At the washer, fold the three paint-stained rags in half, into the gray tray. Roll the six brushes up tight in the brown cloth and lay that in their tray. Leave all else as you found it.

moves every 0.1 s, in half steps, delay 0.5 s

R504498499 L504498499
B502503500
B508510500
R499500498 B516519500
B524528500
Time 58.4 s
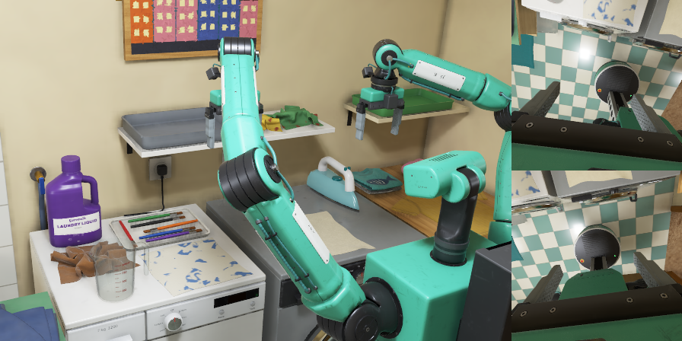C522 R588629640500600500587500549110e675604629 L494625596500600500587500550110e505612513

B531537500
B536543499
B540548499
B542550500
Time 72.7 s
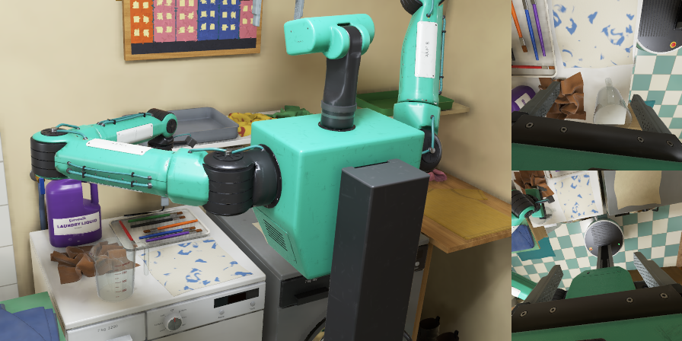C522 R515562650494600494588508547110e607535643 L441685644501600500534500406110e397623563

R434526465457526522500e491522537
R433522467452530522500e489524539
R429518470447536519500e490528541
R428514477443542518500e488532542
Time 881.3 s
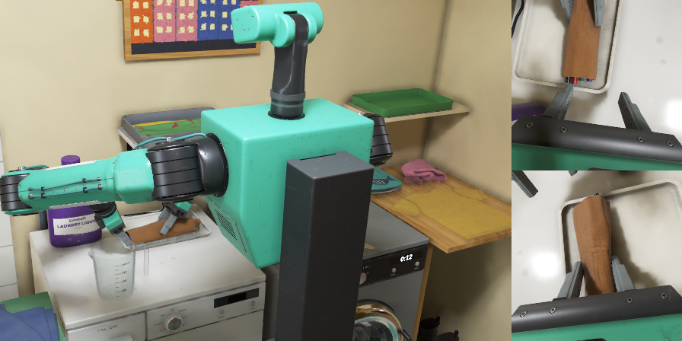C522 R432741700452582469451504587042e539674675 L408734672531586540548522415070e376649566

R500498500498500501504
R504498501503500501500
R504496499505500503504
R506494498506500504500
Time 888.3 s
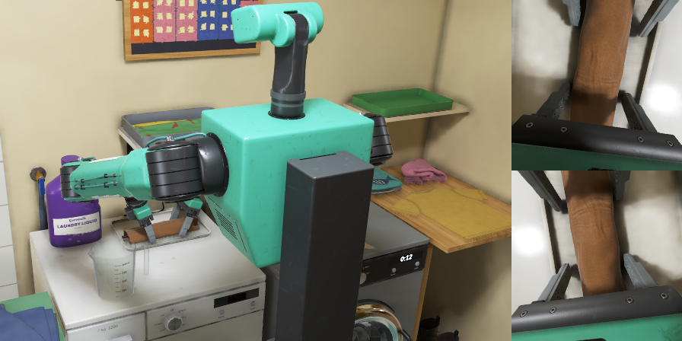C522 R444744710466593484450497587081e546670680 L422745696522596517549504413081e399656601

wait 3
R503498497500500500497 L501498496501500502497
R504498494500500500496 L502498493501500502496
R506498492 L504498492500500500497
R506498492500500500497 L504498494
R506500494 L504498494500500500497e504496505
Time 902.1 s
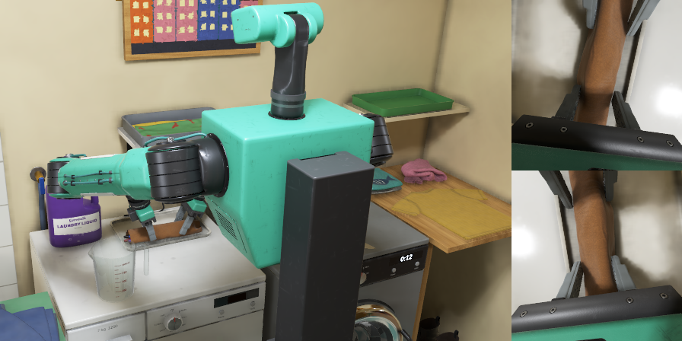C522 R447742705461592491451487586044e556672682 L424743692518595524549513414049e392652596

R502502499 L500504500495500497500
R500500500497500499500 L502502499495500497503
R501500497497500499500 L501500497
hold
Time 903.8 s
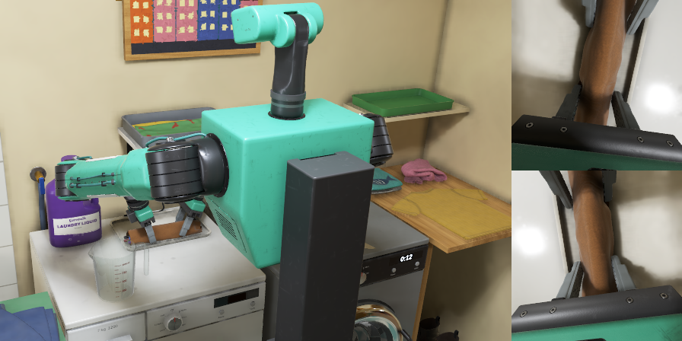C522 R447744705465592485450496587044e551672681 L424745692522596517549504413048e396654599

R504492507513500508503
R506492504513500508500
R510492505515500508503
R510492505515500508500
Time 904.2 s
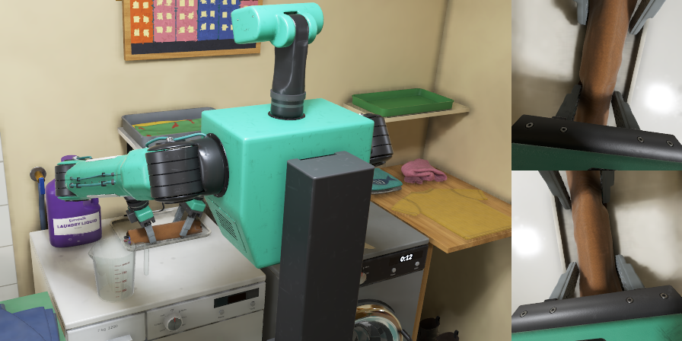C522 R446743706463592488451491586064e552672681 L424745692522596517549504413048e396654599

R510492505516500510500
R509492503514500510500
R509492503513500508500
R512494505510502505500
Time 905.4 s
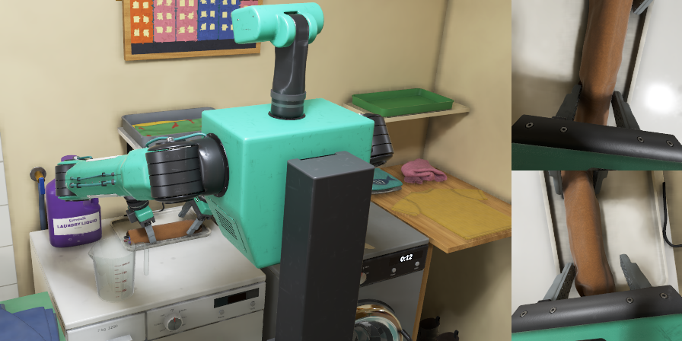C522 R452740710450586512454462580070e568673683 L424745692522596517549504413048e396654599

R516498503503500501497
R513498502
R513500500503500501497
R511498501
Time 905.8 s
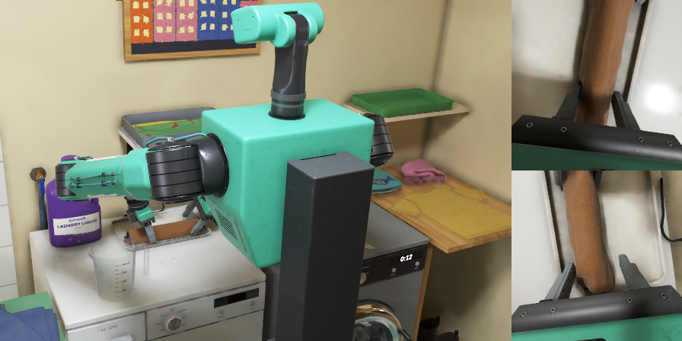C522 R455740711449585514455459579064e571673683 L424745692522596517549504413048e396654599

R508498499
R504498499
hold
hold
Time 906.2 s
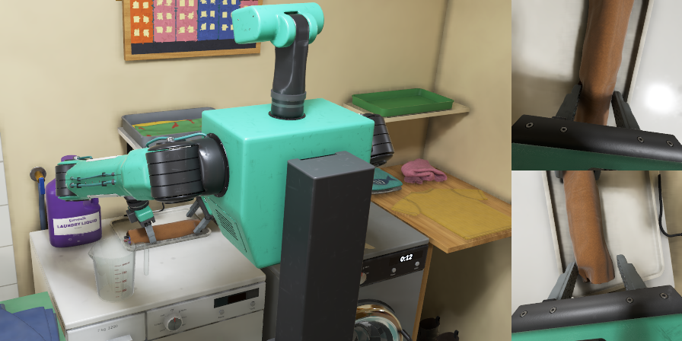C522 R458740712448584515455458579058e575673684 L424745692522596517549504413048e396654599

R501498496500500500497
R501498496497500499500
R501498496494500496500
R503498495492500494497
R503500495490500495500
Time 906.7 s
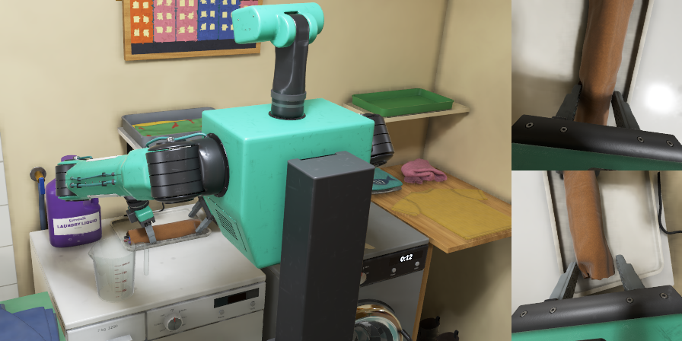C522 R459740713447584515455457579058e576673684 L424745692522596517549504413048e396654599

R503500497490500495497
R502500499489500493500
R501502497489500493497
R501504497487500494500
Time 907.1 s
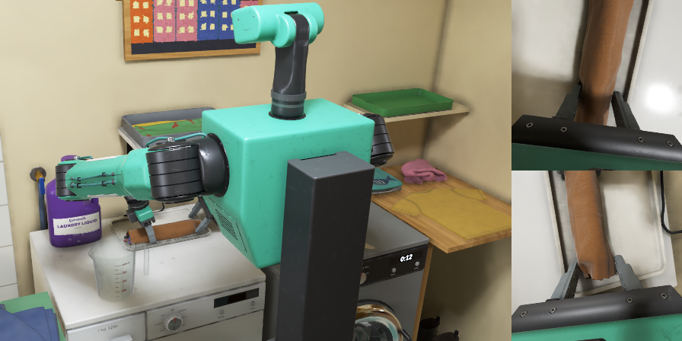C522 R459740712449585513454461580052e576673684 L424745692522596517549504413048e396654599

R501504496487500494497
R501502497489500493500
R501502497489500493497
R499504498487500494500
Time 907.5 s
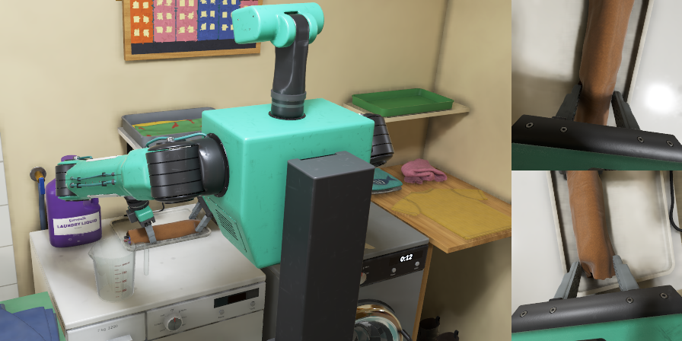C522 R459741712453588506453469583046e573672684 L424745692522596517549504413048e396654599

R499504498489500493497
R502504499489500493500
R501502497490500495500
R501502497490500495497
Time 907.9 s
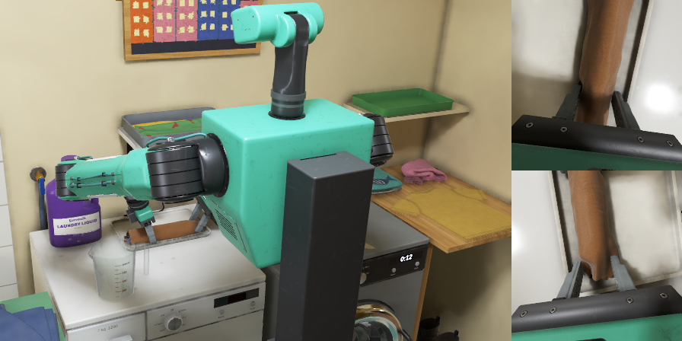C522 R459742712457590498452479585040e570671685 L424745692522596517549504413048e396654599

R503502497490500495500
R503502497492500494497
R503502495494500496500
R501500496495498497497
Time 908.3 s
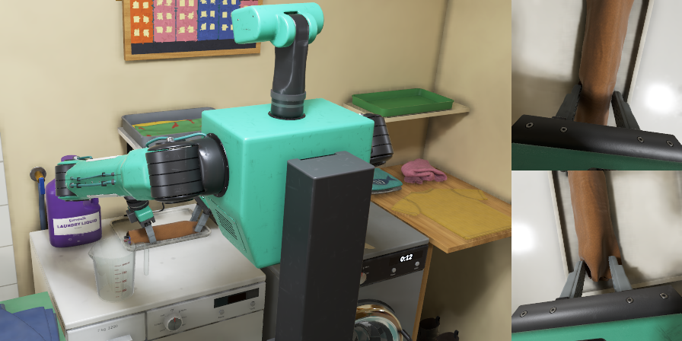C522 R459743712462592490451489586037e566671684 L424745692522596517549504413048e396654599

R503498497495500497500
hold
hold
hold
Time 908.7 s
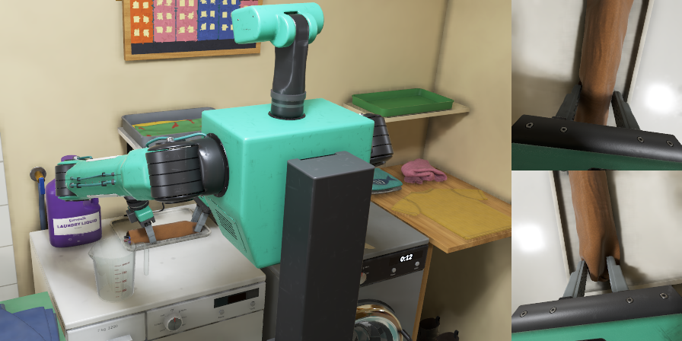C522 R459744712465592484451496587031e562671684 L424745692522596517549504413048e396654599

hold
R501498497503500501500
R501496497508500504500
R501494497513500506500
R502492499513500508503e518496505
R501492497513500508500
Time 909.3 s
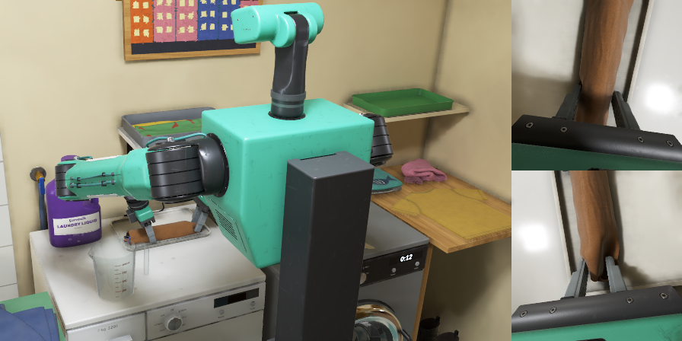C522 R460744711467592482451499587028e561671684 L424745692522596517549504413048e396654599

R502490499515500508500
R501490496515500508500
R501490497513500508506
R501490497513500508500
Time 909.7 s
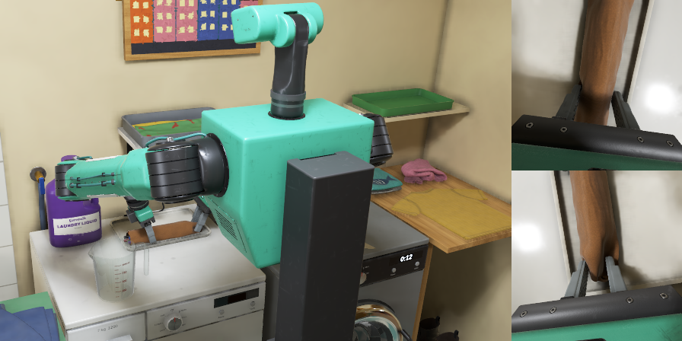C522 R459744711464592488451492587030e563671684 L424745692522596517549504413048e396654599

R501490497513500508504
R501490497513500506500
R500490500511500507505
R499488498511500507500
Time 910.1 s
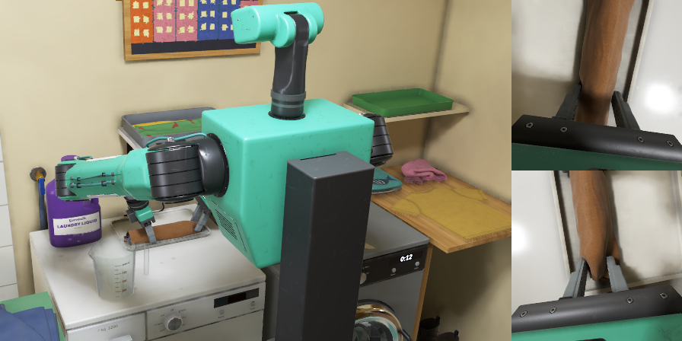C522 R460742711458591497451480585037e569671685 L424745692522596517549504413048e396654599

R500488500510500505506
R500488500510500505500
R498490501508500504507
R498490501506500504500
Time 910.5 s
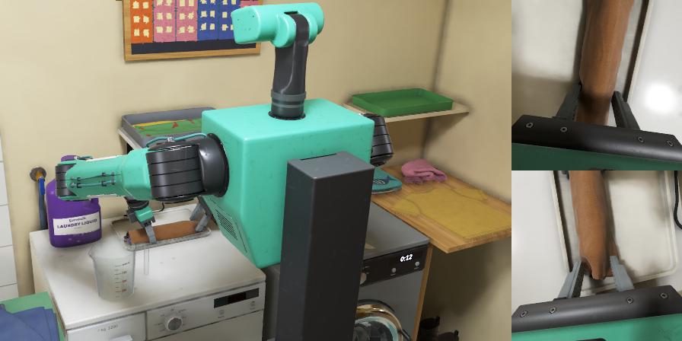C522 R460740711453588505453470583046e573671685 L424745692522596517549504413048e396654599

R499488503506500504503
R501490502505500503500
R500492500505500503500
hold
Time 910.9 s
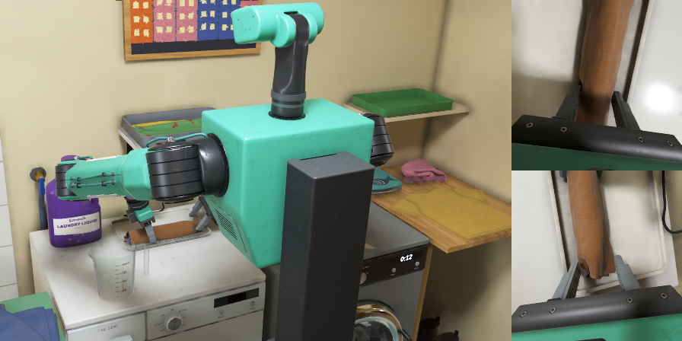C522 R459738712450586512454462580059e576671685 L424745692522596517549504413048e396654599

R501498497
hold
hold
R499498498497500499504
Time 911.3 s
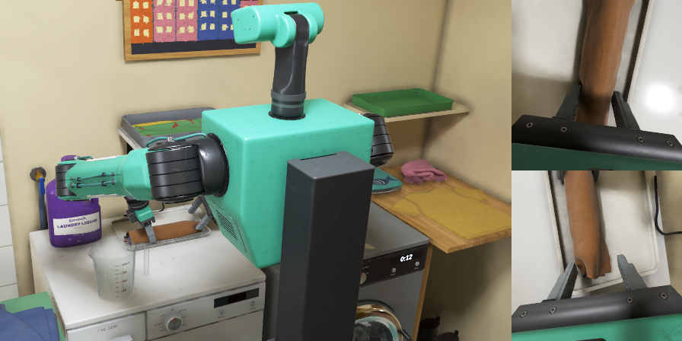C522 R459737712448584515455458579062e577671685 L424745692522596517549504413048e396654599

R500500500492500496511
R499502503489500493500
R499502503487500492507
R496502501484500490500
R499502503484500490506
R499502503484500490500
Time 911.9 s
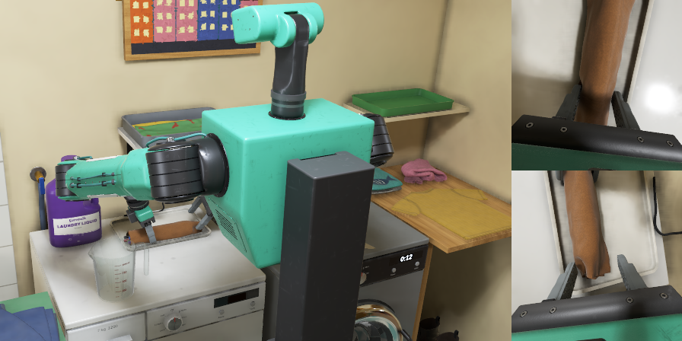C522 R459737712448584515455458579063e577671685 L424745692522596517549504413048e396654599

R499502503484500490500
R498504501484500490500
R499506498484500490500e462494500
R500508500484500490500
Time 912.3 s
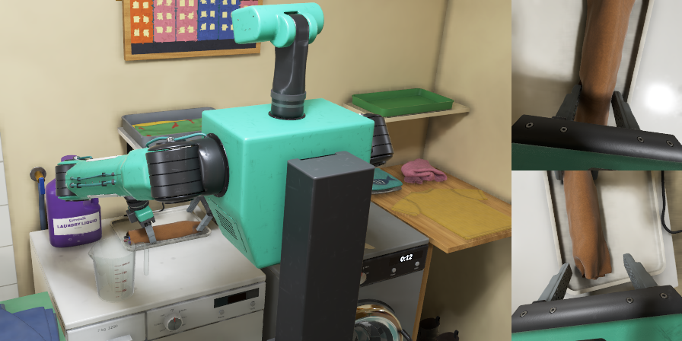C522 R458738713453588507453468582080e573670686 L424745692522596517549504413048e396654599

R500508500485500492497
R501508497487500494500
R499506498490500495497
R500504500494500496500
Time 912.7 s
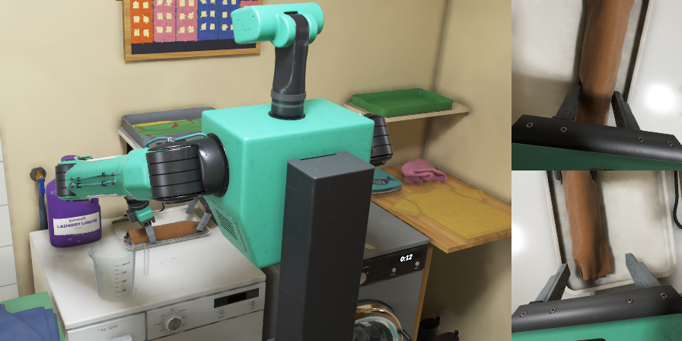C522 R458739714459591496451482585086e567669686 L424745692522596517549504413048e396654599

R500504500497500497497
R500506500497500499500
R502508499498500501497
R504508499
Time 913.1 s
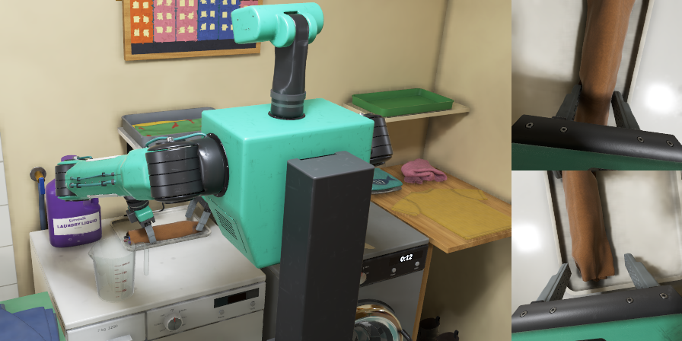C522 R458741714465592486450494587083e561668685 L424745692522596517549504413048e396654599

R503506497500500500497
R501504496
R503502495500500500497
R504500494
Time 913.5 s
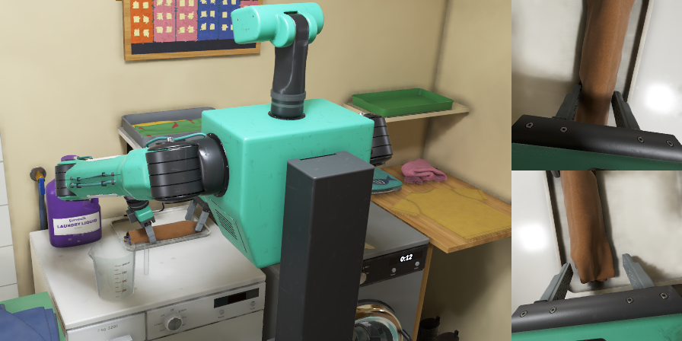C522 R457742715467593482450499587077e557669685 L424745692522596517549504413048e396654599

R504498492500500500497
R504498492
R506498492502500499497
hold
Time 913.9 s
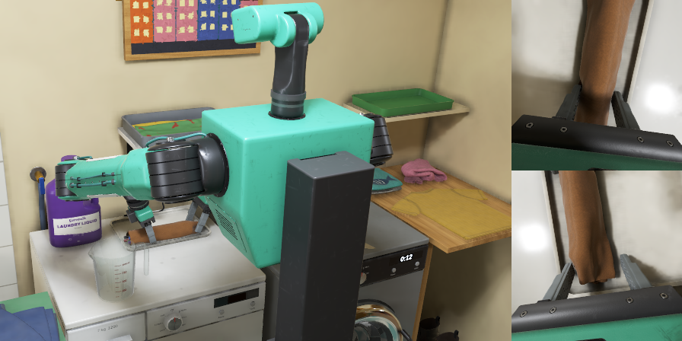C522 R458744715467592482450499587071e557669684 L424745692522596517549504413048e396654599

R504498492500500500497
R504498492
R504498492500500500497
R504498494
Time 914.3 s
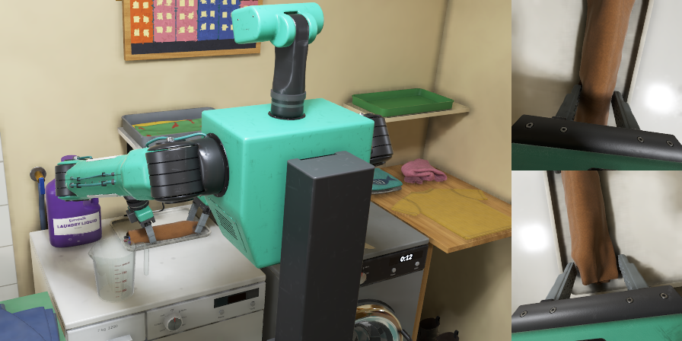C522 R458744714467592481450499587065e558670684 L424745692522596517549504413048e396654599

R503498495500500500497
hold
R501496496500500500497
hold
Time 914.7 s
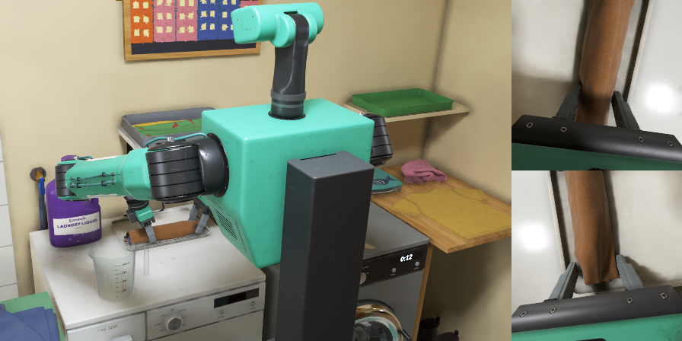C522 R459745713467593482450499587059e559670684 L424745692522596517549504413048e396654599

R501498497500500500497
hold
R501498497500500500497
hold
